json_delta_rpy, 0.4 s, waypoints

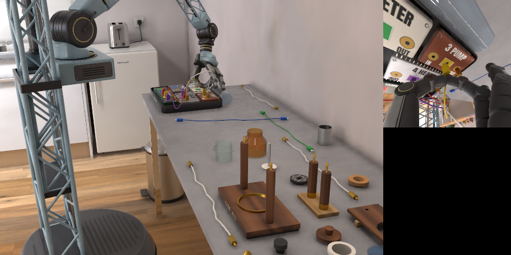R 675 131 92, -27 -32 -91, 42 -89 19, 0, tips 0 -11 159, 30 97 176, 0 7 162, -30 97 175. Base. Camera -250 -1659 599, 41 85 -33, 90 -44 -3

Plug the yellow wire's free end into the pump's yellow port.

{"arm": {"position": {"x": 4.9, "y": -3.3, "z": 0.1}, "rotation": {"roll": -4.3, "pitch": 6.1, "yaw": -1.8}, "thumb": {"thumb_x": 0.0, "thumb_y": 8.5, "thumb_z": -5.0}, "index": {"index_x": 0.0, "index_y": -1.3, "index_z": 0.7}, "middle": {"middle_x": 0.0, "middle_y": -14.5, "middle_z": -9.0}, "ring": {"ring_x": 0.0, "ring_y": -1.5, "ring_z": 0.5}}, "base": {"forward": 0.1, "left": 0.0, "turn_left": 0.0}}
